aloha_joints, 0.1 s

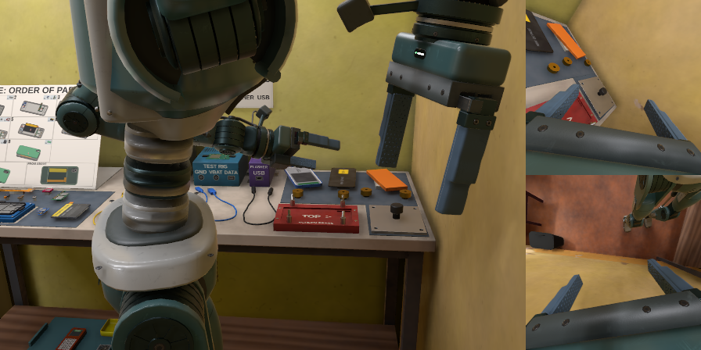R joints 12 133 -15 141 127 -68 28, 224 -331 338, -17 2 -98, -1 100 2, 110. L joints -50 23 5 133 -40 -16 -82, 331 300 162, 96 3 -28, 19 -79 58, 110. Torso joints 505. Base. Camera 1 -751 500, 18 93 -33, 98 -20 -3
[-0.880, 0.402, 0.081, 2.326, -0.694, -0.279, -1.427, 1.00, 0.208, 2.318, -0.257, 2.455, 2.213, -1.183, 0.492, 1.00, 0.505, 0.000, 0.000, 0.000]

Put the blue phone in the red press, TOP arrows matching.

[-0.963, 0.367, 0.132, 2.348, -0.684, -0.333, -1.458, 1.00, 0.212, 2.319, -0.256, 2.454, 2.217, -1.187, 0.490, 1.00, 0.504, 0.000, 0.000, 0.000]
